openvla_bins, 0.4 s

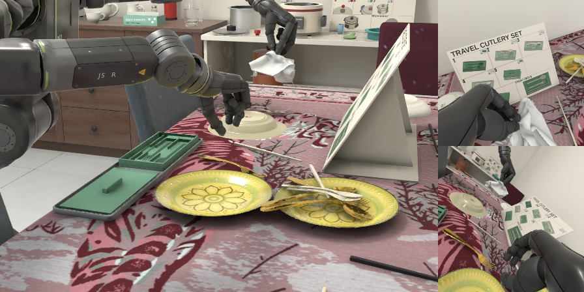R 15 -42 1092, 23 81 55, 60 -56 58, 18, tips 15 30 124, 24 63 125, 6 63 125, -10 40 66, -21 39 59. L 146 -234 1452, -13 99 -8, -94 -10 32, 0, tips 15 -40 125, 24 -49 125, 3 -47 125, -10 -43 56, -22 -42 51. Base. Camera 1197, -1 -95 -32

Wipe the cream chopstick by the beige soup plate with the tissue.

128 128 128 128 128 128 49 128 128 128 128 128 128 128 128 128 128 128 128 128 128 128 116 144 120 140 112 124 0 128 128 128 128 128 128 128 128 128 128 128 128 128 128 128 128 128 128
